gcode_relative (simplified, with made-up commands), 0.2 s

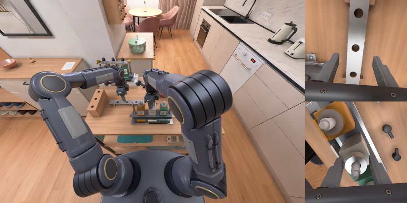R 431 4 151, 0 0 -100, 92 -39 0, 45. L 545 210 92, 0 0 -100, 100 0 0, 58. Base. Head 0 53. Camera 48 1 683, 61 0 -80, 0 -100 0

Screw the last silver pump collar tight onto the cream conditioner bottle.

T1 G91 G1 X0.6 Y-0.3 Z0.0 A0.0 B0.0 C7.0 S4.6
T2 G91 G1 X0.1 Y-0.4 Z0.0
